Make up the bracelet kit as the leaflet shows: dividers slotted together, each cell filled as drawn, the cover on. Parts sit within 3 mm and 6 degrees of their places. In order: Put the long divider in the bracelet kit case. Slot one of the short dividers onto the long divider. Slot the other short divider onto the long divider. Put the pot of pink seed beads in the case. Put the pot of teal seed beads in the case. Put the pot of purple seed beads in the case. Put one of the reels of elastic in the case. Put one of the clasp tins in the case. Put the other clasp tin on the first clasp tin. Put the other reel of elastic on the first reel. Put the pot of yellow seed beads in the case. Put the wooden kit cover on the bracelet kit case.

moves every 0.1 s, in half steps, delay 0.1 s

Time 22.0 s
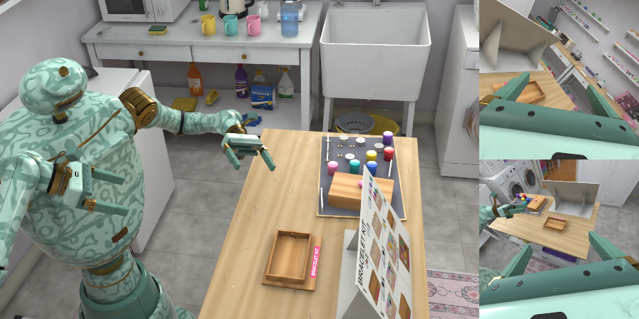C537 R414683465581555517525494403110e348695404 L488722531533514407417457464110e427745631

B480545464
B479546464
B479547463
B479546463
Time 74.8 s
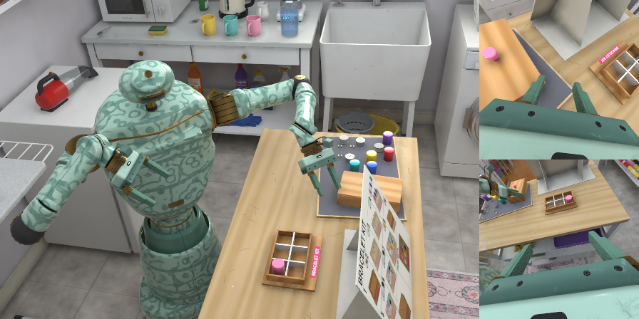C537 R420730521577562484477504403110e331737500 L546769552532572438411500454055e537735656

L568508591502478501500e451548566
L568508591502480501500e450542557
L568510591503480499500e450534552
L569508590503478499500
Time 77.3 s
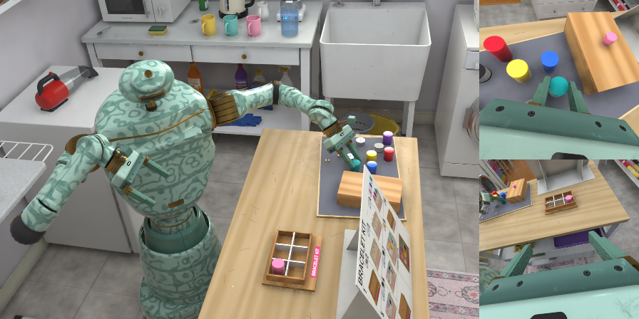C537 R420730521577562484477503403110e331737500 L575777592550572451430500429034e515752680

hold
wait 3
L505486498e496500502
L504466498e502492501
L500446496e507482499
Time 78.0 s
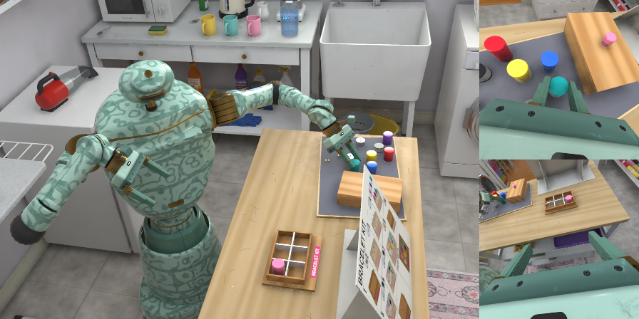C537 R420730521577562484477503403110e331737500 L575775592550571451430500428034e516752680

L495436488501504503500e514476496
L477444464500512500500e519476490
L455464438500522500500e524484482
L441484421500526500500e527486476
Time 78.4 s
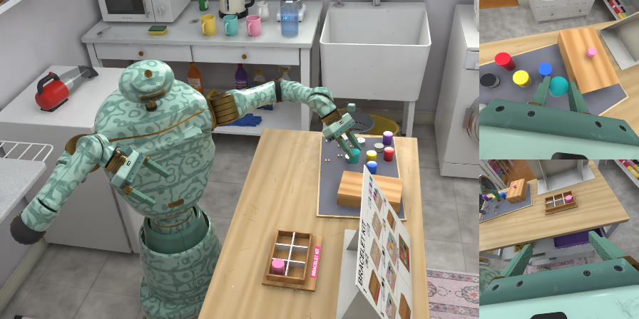C537 R420730521577562484477503403110e331737500 L572763589548572450428500431034e519748678

L434496417499526502500e530484471
L433504416499524502500
L434504417500524500500
L433504416500526500500
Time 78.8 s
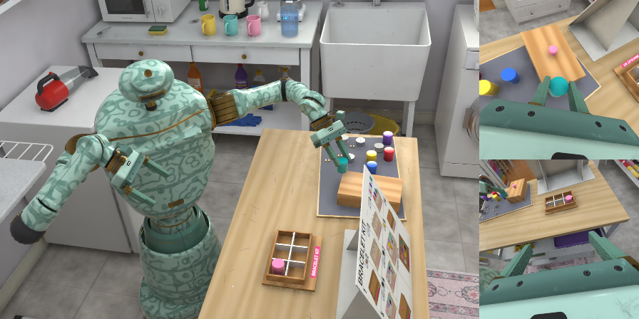C537 R420730521577562484477503403110e331737501 L559760575539572443417500444034e526744671

L433504416497526501500
L433504416497526501500
L433502416500526500500
L433502416500526500500
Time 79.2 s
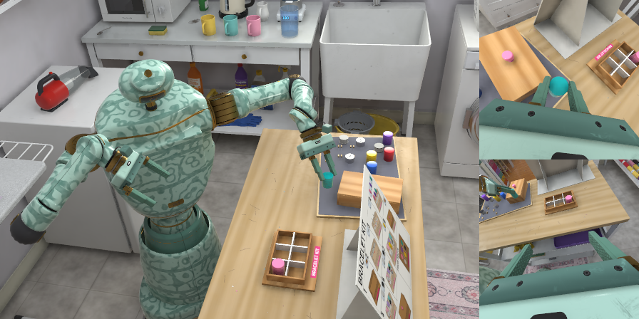C537 R420730521577562484477503403110e331737501 L542760555527572436408500461034e535736661

L434502417499526502500
L433502419499526502500
L432502418498526499500
Re469508510 L433502416498526499500e516450403
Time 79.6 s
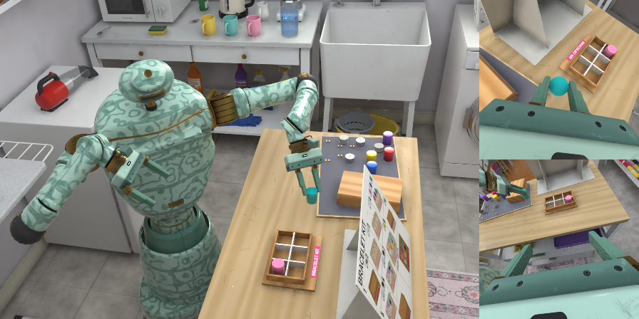C537 R420730521577562484477503403110e331737501 L527760538514572432402500479034e542728645

L434504417499526502500e509450399
L435506420499524502500e503454398
L438514426500524500500
L457532446498518499500
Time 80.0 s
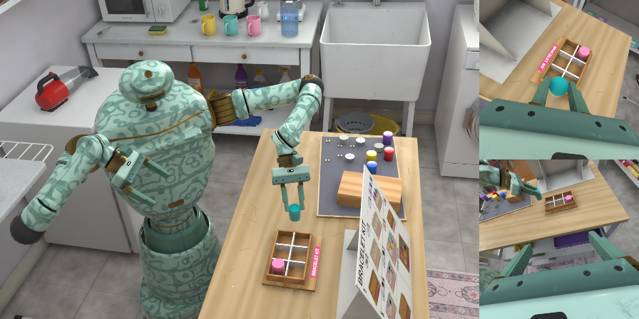C537 R420730521577562484477503403110e331737500 L512761521502572431400500498034e544719625

L477548468497512501500
L493536487499506502500
hold
L504504498
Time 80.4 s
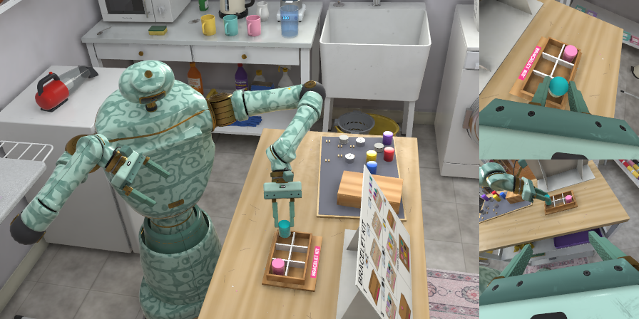C537 R420730521577562484477503403110e331737500 L505767514495572430400500507034e544720615

hold
L505506498
L505520498
L504536498
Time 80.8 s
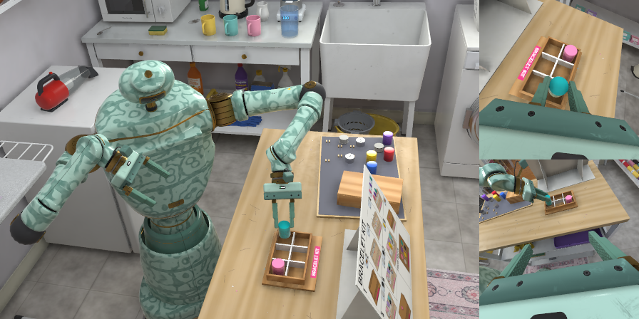C537 R420730521577562484477503403110e331737500 L505768513495572430400500507034e544720615

L504542498
L504538498
L503530499
L504522500
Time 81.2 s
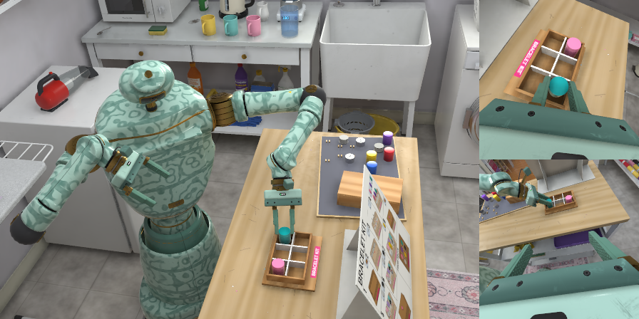C537 R420730521577562484477503403110e331737500 L505775513495572430400500507034e544723614

hold
hold
L504506498500500500510
L504506498500500500508
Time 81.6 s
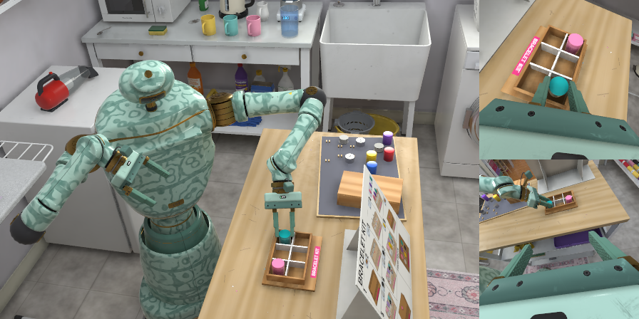C537 R420730521577562484477503403110e331737500 L505777513495571430400500507034e544724614

hold
hold
hold
hold
L503484499
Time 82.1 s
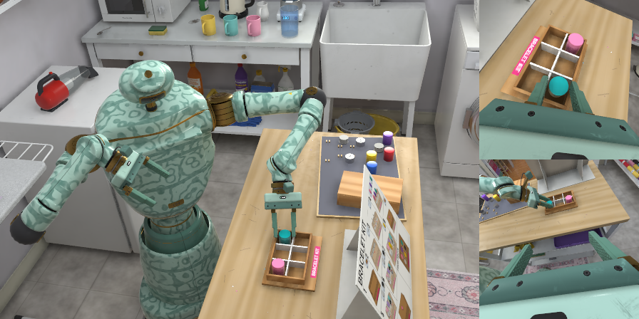C537 R420730521577562484477503403110e331737500 L505778513495571430400500507042e544724614

L506466501
L521458516500492500500e498472515
L539462536500484500512
L559478559502480501500
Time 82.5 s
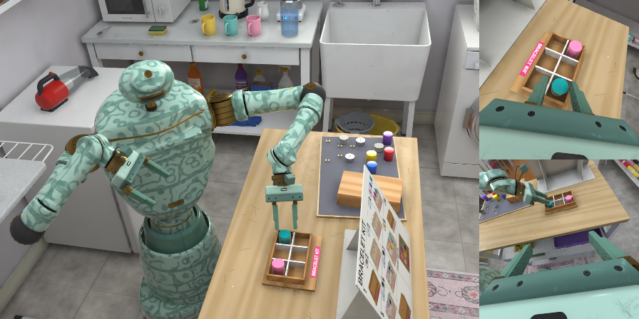C537 R420730521577562484477504403110e331737500 L507770516498571430400501503045e544721617

L575496575502478501500
L582504579502476501500
L583506581500474500500
L580508582500476500500
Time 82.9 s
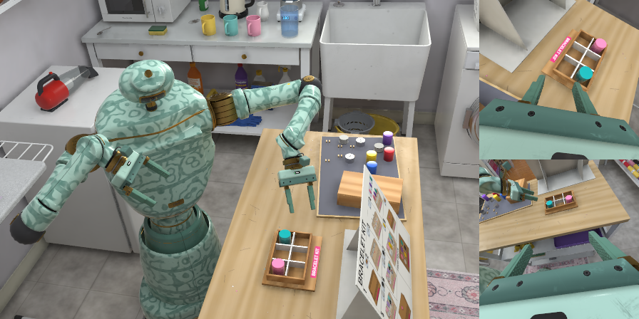C537 R420730521577562484477504403110e331737501 L522768532510571431401500487054e544725635

L582508583502476501500
L583506581502474501500
L583506584502474501500e461540577
L582508583502476501500e459544569
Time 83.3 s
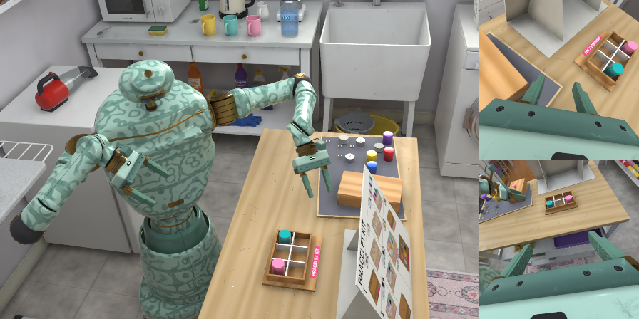C537 R420730521577562484477504403110e331737501 L537768547520571433404500471054e538733655

L582508583502476501500e457536563
L583508584502474501500e456530558
L582508583502474501500e457526552
L582506583501474498500e457520547
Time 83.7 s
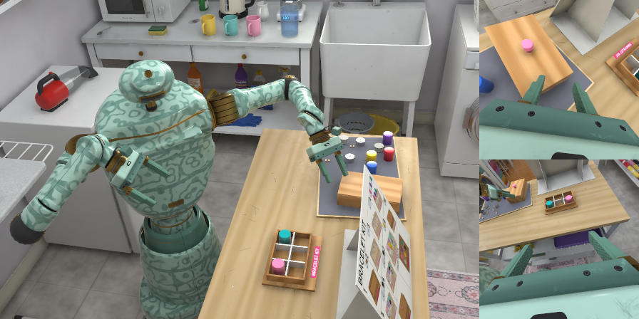C537 R420730521577562484477503403110e331737501 L556769567533572438412499452054e529741669

L581508585503476499500e460514542
L581506585502476501500e462516534
L582506583502474501500
L581506585500474500500
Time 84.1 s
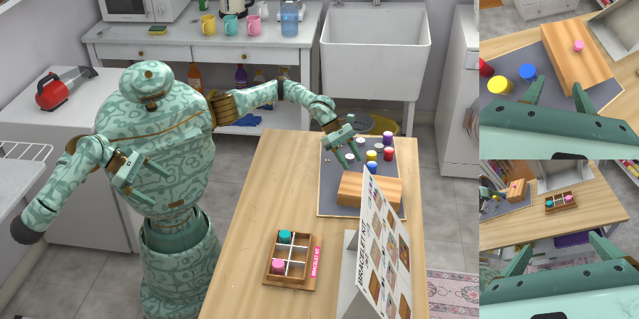C537 R420730521577562484477504403110e331737500 L572769585543572446422499437054e521746677

L578510585500474500500e469508526
L581506585501474498500e475508520
L581506585503476499500e483502513
L579506584502476501500e486498513
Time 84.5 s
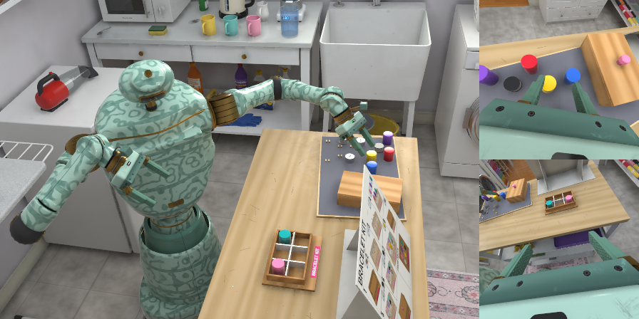C537 R420730521577562484477504403110e331737501 L589769603553572455435500424054e517747681

L579506584500474500500e487500511
L577506583500474500500e491498508
L578506581500476500500e495498504
L568506571501478498500
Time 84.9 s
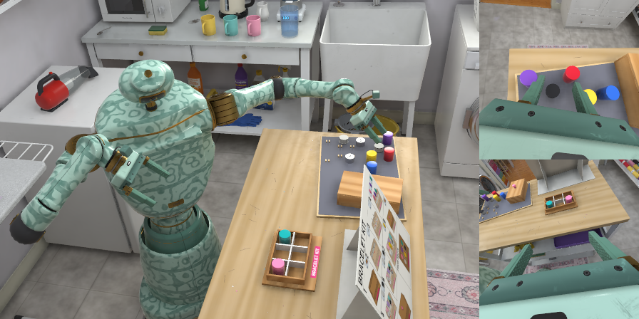C537 R420730521577562484477503403110e331737501 L605769621560572465450499414054e517747681

L555506557501482498500
L532506532
L516504509
hold
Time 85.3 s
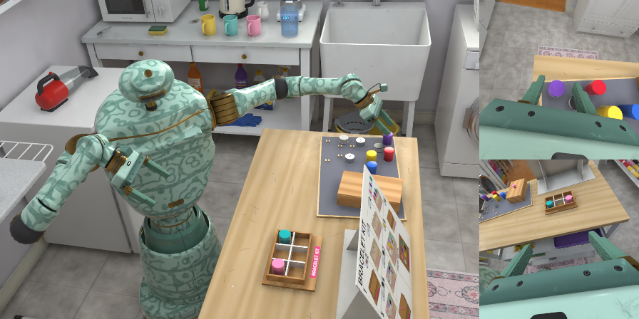C537 R420730521577562484477503403110e331737501 L613770631563572471458500409054e519746679

hold
L505524496502500501494
L506540497
L506542497
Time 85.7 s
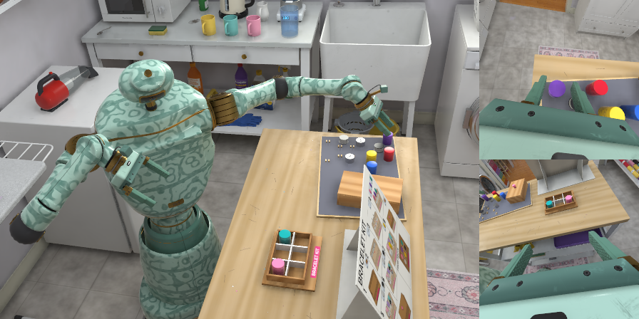C537 R420730521577562484477503403110e331737501 L614771631563572472459500409048e519746679

L504532498
L503518499
L504510500
hold
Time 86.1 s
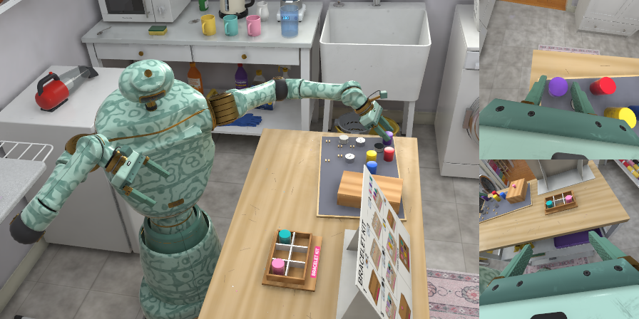C537 R420730521577562484477503403110e331737501 L614777631563572472459501409048e519747679

L505506498499500502460
L505506498499500502460e485510510
L505506498500500500460e484508512
hold
hold
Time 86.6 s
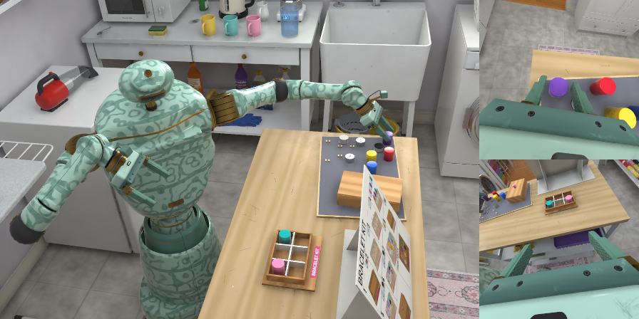C537 R420730521577562484477503403110e331737501 L614777631563572471459500409048e519748678

hold
L503506499499500502465
hold
L505506498500500500500
L505506498
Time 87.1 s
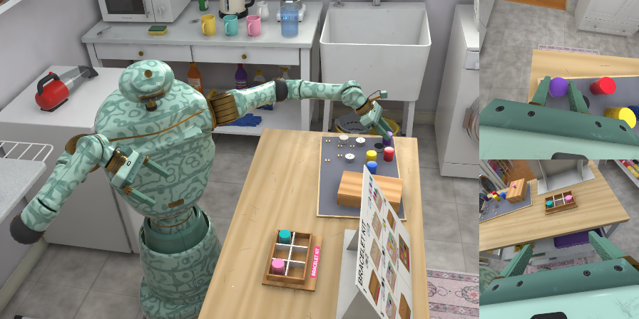C537 R420730521577562484477503403110e331737501 L614777631563572471459500409034e519748679

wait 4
L504506500
hold
L504508500
hold
hold
L505488498
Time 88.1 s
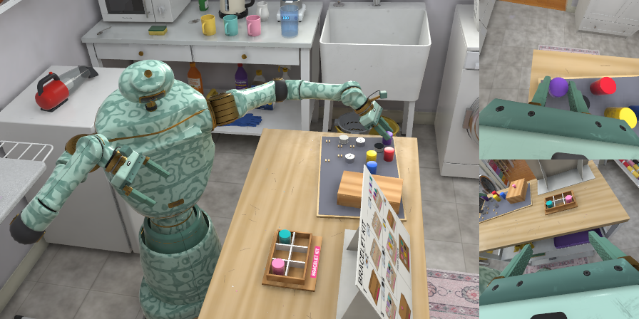C537 R420730521577562484477503403110e331737501 L614777631564572471459500409034e519748679

L505468498
L501444494
L494432485500504500500e494482510
L473444459500512500500
